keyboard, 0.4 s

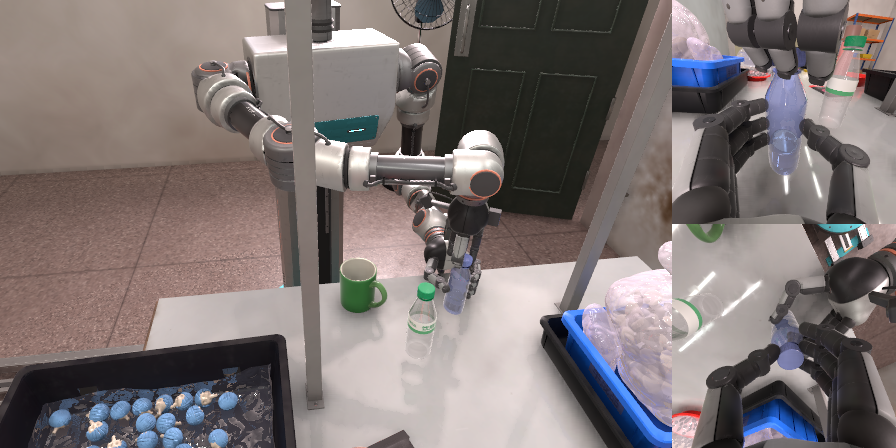R 254 590 733, 0 100 0, 40 0 92, 20, tips 0 -13 140, 23 25 147, 0 24 147, -23 21 146. L 262 666 737, 8 1 -100, -100 -1 -8, 34, tips 0 27 145, 23 -26 145, 0 -25 145, -23 -23 145. Base. Camera 1475, 0 57 83, 100 0 0

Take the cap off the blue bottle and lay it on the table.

R> z7 thumb 0 -12 5 index 0 -5 0 L> x15 index 0 -2 1 middle 0 -2 1
